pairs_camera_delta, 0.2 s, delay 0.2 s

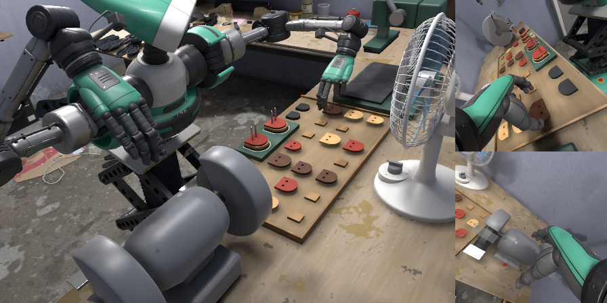R -158 -18 666, 10 82 57, 78 29 -55, 96, tips 15 -12 123, 21 106 124, 4 106 125, -13 107 122, -28 104 102. L 310 -155 1185, 8 83 55, 62 -48 62, 71, tips 15 -3 124, 24 -90 126, 6 -90 126, -10 -40 66, -21 -39 59. Base. Camera 637, -11 -82 -57

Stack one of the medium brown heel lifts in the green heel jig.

R: position x=+0 y=+1 z=+0 | L: position x=+7 y=-1 z=+9 rotation rx=+0.3 ry=+0.2 rz=-0.3 thumb thumb_x=+0 thumb_y=+0 thumb_z=+0 index index_x=+0 index_y=+0 index_z=+0 middle middle_x=+0 middle_y=+0 middle_z=+0 ring ring_x=+0 ring_y=+0 ring_z=+0 little little_x=+0 little_y=+0 little_z=+0
